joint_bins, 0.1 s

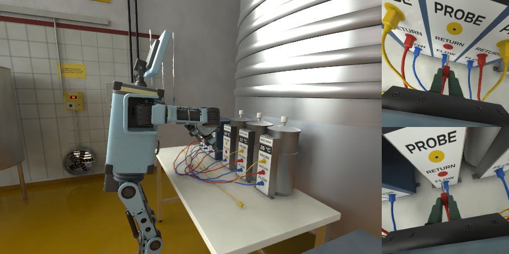R joints 96 6 -110 85 -128 68 -86, 540 16 142, 56 -1 -83, -1 -100 0, 15. L joints 97 57 -112 104 -132 49 -111, 540 323 141, 57 1 -82, 2 -100 0, 15. Torso joints 512. Base. Camera -92 -1095 546, 35 92 -18, 93 -36 1

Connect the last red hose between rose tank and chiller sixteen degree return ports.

127 127 128 126 128 127 127 0 127 127 128 126 128 127 128 0 128 128 128 128
